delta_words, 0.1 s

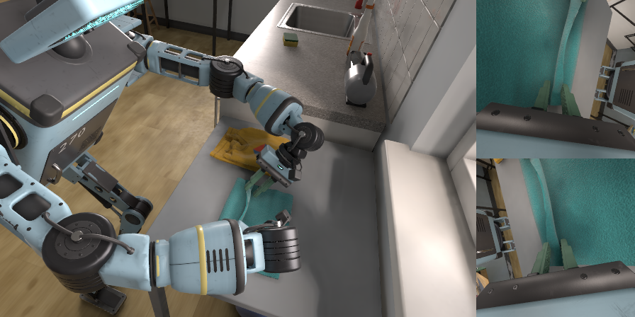R 31 611 376, -36 78 51, 80 54 -27, 21. L 89 611 550, -60 78 -21, -80 -54 26, 22. Base. Camera 1437, 5 67 74, 100 -8 0

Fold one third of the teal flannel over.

R right 6 near 2 tipnear 1 tipright 3 open 1 L right 7 near 2 tipright 3 open 1 B500500500
